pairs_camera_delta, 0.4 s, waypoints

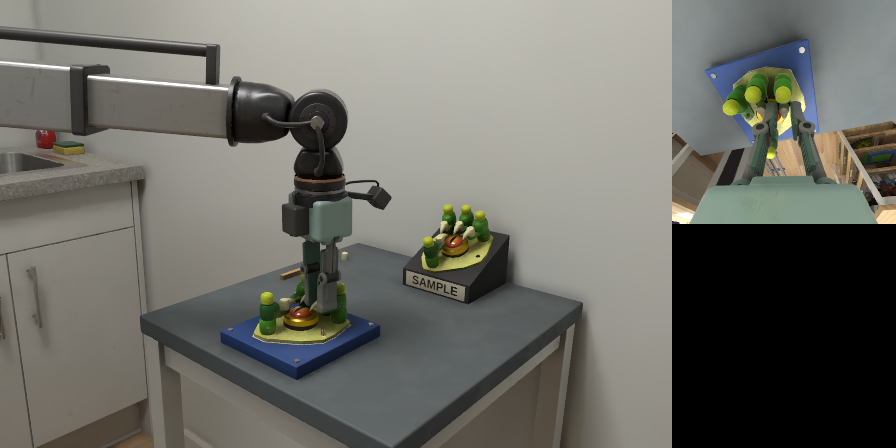R -20 93 791, 0 96 27, 59 22 -78, 17. Base. Camera 366, 1 -96 -27

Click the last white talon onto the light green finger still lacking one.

position x=+0 y=-28 z=-4 rotation rx=+0.0 ry=-0.3 rz=+0.5 | base forward=+0 left=+0 turn_left=+0.0
